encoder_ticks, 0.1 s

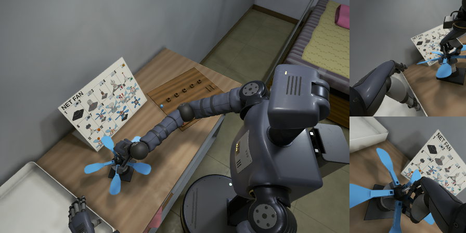R joints 51 9 -61 82 7 -99 78, 605 -51 105, 2 -6 -100, 88 -47 5, 3, tips 17 34 106, 18 58 108, 6 45 63, -10 43 56, -22 42 51. L joints 48 41 -46 64 120 -46 -56, 668 213 151, 16 -54 -82, -67 55 -50, 96, tips 15 12 123, 21 -106 124, 4 -106 125, -13 -107 122, -28 -104 102. Torso joints 723. Base. Camera 358 361 1088, 2 -57 -82, -99 -11 5
2628,2146,1354,2985,2133,917,2940,3,17,34,106,18,58,108,6,45,63,-10,43,56,-22,42,51,2592,2514,1526,2774,3417,1519,1413,96,15,12,123,21,-106,124,4,-106,125,-13,-107,122,-28,-104,102,723,0,0,2048

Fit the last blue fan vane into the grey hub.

2627,2145,1354,2982,2134,919,2940,2,17,33,106,18,58,108,7,44,63,-10,43,56,-22,42,50,2593,2513,1526,2773,3417,1518,1412,96,15,12,123,21,-106,124,4,-106,125,-13,-107,122,-28,-104,102,723,0,0,2048
